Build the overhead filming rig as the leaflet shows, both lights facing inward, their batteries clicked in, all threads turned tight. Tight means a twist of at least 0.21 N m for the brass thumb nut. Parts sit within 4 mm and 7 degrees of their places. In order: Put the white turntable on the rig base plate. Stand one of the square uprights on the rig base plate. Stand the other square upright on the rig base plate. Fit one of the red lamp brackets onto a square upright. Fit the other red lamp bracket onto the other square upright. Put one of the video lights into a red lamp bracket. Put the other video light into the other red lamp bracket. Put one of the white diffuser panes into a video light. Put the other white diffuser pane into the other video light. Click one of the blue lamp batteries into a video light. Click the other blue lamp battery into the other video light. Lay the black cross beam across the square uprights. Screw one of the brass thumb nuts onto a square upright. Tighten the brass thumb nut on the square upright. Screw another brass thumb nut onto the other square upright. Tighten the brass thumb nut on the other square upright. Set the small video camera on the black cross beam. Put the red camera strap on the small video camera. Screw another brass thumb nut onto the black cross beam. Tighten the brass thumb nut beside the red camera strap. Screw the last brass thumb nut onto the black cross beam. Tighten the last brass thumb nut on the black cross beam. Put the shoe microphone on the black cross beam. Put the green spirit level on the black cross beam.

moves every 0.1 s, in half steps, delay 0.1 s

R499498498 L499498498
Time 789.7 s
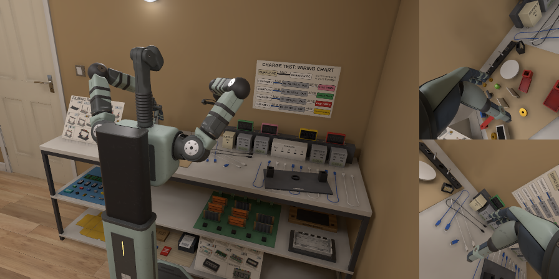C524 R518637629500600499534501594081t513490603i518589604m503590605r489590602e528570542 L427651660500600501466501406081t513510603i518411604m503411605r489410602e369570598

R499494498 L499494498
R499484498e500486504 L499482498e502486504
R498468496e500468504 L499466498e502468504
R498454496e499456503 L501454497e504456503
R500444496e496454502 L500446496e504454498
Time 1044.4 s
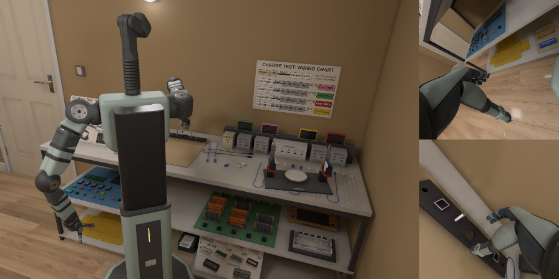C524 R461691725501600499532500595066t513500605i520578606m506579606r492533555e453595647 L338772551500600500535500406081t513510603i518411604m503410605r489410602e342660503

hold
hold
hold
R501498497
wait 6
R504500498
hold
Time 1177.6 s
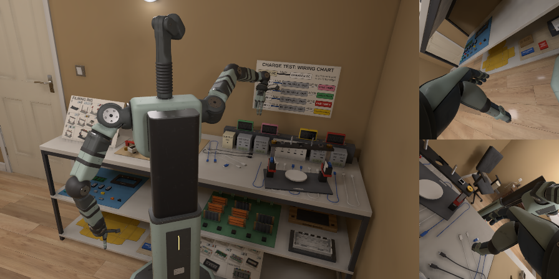C524 R572629652499600499472499404055t513505604i520573605m505573605r492534556e526570627 L372772543500600500533500406081t513510603i518411604m503410605r489410602e375660495

R428516503499434498500
R423520503499432498500
R420522502500432500500
R419522503500432500500
R417522504502432499500
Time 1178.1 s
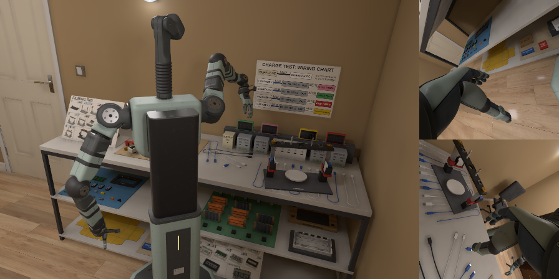C524 R554635653500600499530499405055t513505604i520573605m505573605r492534556e507557624 L371772543500600500533500406081t513510603i518411604m503410605r489410602e375660495

R412524505502432499500
R410524504500432500500
R411524506500432500500e426484472
R409526507500432500500
R408526505500432500500
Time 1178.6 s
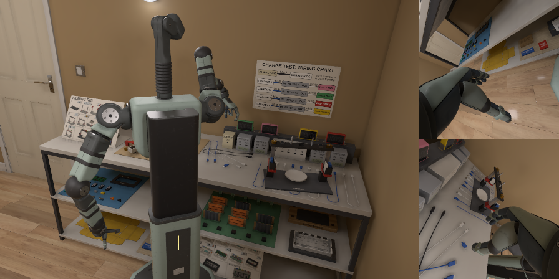C524 R531641655501600499581499441056t513505604i520573605m505573605r492534556e489549616 L371772543500600500533500406081t513510603i518411604m503410605r489410602e375660495

R405524504501432502500
R404526505501432502500
R404526505500432500500e457500474
R402526506500432500500e479500484
R400526507501432502500e493500495
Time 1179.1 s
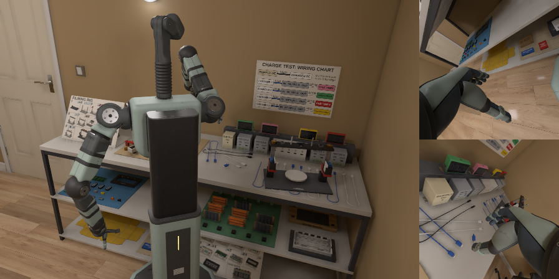C524 R502649657501600500600499507056t513505604i520573605m505573605r492534556e472548607 L371772543500600500533500406081t513510603i518411604m503410605r489410602e374660495

R400528507501432502500e492504502
R399528505500432500500e489510504
R396528505500434500500e491516512
R393526507501434502500e487520510
R393526507501432502500e484522512
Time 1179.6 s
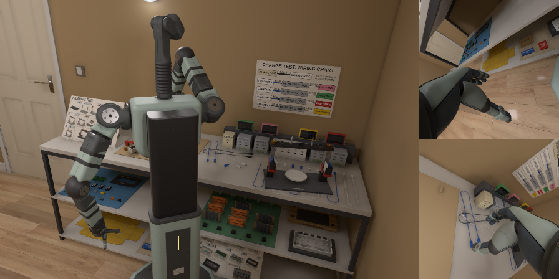C524 R477656659501600500581500559056t513505604i520573605m505573605r492534556e470550608 L371772543500600500533500406081t513510603i518411604m503410605r489410602e375660495

R392528505502432499500e483526515
R390528506500432500500e490530522
R388530507501432502500e498536529
R389528509501432502500e494536526
R388530507501432502500e493540527
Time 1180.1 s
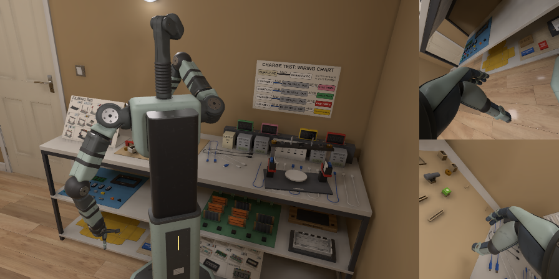C524 R447664661501600500530500595056t513505604i520573605m505573605r492534556e467558613 L371772543500600500533500406081t513510603i518411604m503410605r489410602e374660495

R387532505500430500500e491542524
R387534505500430500500e488550523
R386534506501432502500e489556525
R387536508501432502500e485564522
R390540506500432500500e486576524
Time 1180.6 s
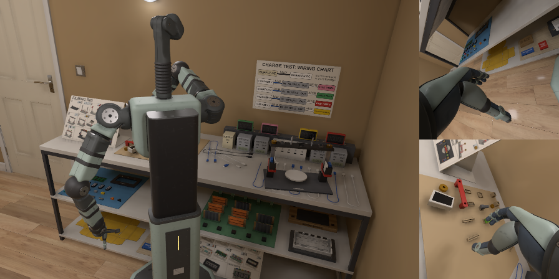C524 R417673663501600500468500595056t513505604i520573605m505573605r492534556e464570619 L371772543500600500533500406081t513510603i518411604m503410605r489410602e375660495

R397546506500434500500
R409548507499440503500
R430546503499460503500e477584500
R452540500501482502500e481574495
R474532499e485558495
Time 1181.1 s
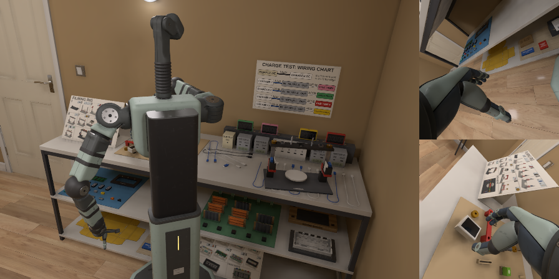C524 R391685665500600500425500566055t513505604i520573605m505573605r492534556e458591622 L371772543500600500533500406081t513510603i518411604m503410605r489410602e375660495

R490526499
R499514498500500500500
hold
hold
hold
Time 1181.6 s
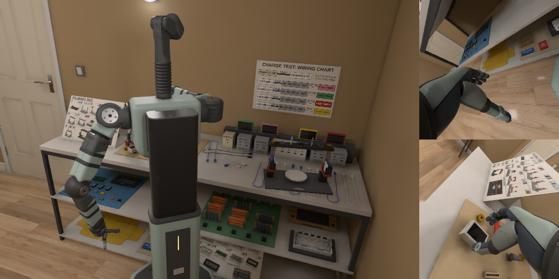C524 R387691665500600500423500564055t513505604i520573605m505573605r492534556e456599621 L371772543500600500533500406081t513510603i518411604m503410605r489410602e375660495

hold
hold
R505498501
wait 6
R504510500
R504520500498500501500
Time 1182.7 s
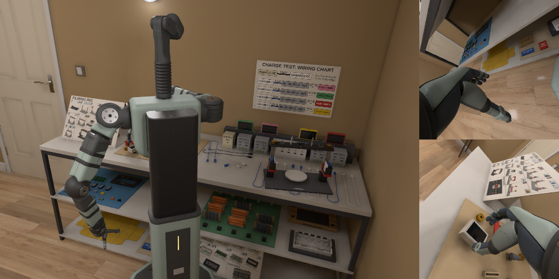C524 R387691665500600500423500564055t513505604i520573605m505573605r492534556e456599621 L371772543500600500533500406081t513510603i518411604m503410605r489410602e375660495

R503526498
R503526498
R502522499
R501518497
hold
